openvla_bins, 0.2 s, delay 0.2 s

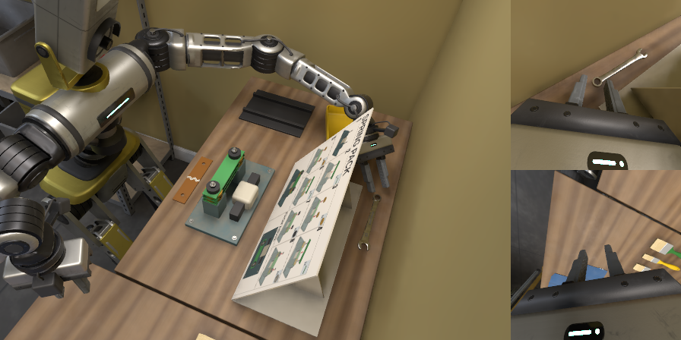R -319 206 669, -2 63 78, 98 -15 15, 32. L 316 39 990, 27 96 9, -92 28 -26, 32. Base. Camera 823, 2 -63 -78

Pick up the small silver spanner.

128 128 128 128 128 128 75 129 138 131 128 128 128 75 128 128 128
